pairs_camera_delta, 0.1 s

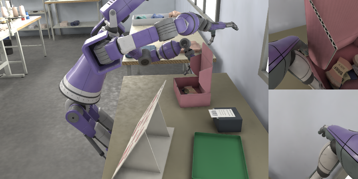R 512 -300 1580, 50 66 56, 84 -53 -12, 96, tips 15 -36 106, 21 130 107, 4 131 108, -13 130 104. L 386 -88 1755, -25 97 -4, -97 -24 9, 96, tips 15 12 123, 21 -103 125, 4 -106 125, -13 -107 122. Base. Camera 1579, -5 -90 -43

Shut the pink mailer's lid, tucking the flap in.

R: position x=-21 y=+16 z=+5 rotation rx=-0.1 ry=+0.1 rz=+0.9 thumb thumb_x=+0 thumb_y=+0 thumb_z=+0 index index_x=+0 index_y=-1 index_z=-1 middle middle_x=+0 middle_y=+0 middle_z=+0 ring ring_x=+0 ring_y=+0 ring_z=+0 | L: position x=-3 y=+13 z=+0 rotation rx=+0.0 ry=+0.2 rz=+0.1 thumb thumb_x=+0 thumb_y=-1 thumb_z=+0 index index_x=+0 index_y=-2 index_z=-1 middle middle_x=+0 middle_y=+0 middle_z=+0 ring ring_x=+0 ring_y=+0 ring_z=+0 | base forward=+0 left=+0 turn_left=+0.0
